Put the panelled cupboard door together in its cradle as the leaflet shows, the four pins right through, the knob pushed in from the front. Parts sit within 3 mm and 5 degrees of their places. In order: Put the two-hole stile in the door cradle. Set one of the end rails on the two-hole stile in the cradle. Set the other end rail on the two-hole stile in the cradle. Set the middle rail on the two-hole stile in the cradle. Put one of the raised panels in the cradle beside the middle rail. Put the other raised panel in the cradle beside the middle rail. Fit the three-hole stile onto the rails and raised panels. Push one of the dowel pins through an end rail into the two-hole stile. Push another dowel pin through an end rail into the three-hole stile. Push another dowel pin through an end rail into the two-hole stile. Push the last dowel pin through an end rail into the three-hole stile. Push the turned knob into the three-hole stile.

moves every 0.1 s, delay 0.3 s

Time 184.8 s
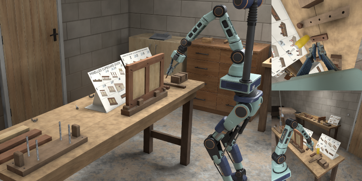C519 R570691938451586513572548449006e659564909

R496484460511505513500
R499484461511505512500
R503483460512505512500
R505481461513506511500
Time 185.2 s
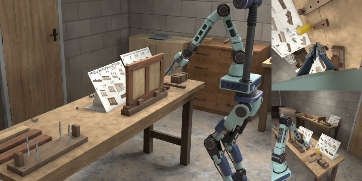C519 R568685920436571528556569454006e661562894

R508479461514506510500e498505468
R510479462515505510500e497506468
R511476463515503511500e496507470
R510473464514502511500
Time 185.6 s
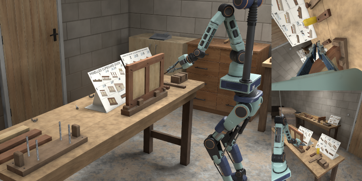C519 R571676903428553546540585465006e662562881

R507471466513501512500
R504470469512500513500
R500469472511498514500
R498469475510497514500
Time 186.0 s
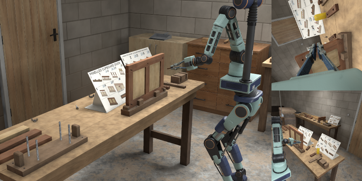C519 R576665888423529557524596484006e661565869

R495474481507497512500
R493481487504497510500
R495489493502498506500
hold
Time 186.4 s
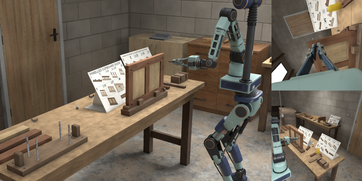C519 R576652878418506557506600498006e661568862

hold
hold
hold
R492500503501500500500
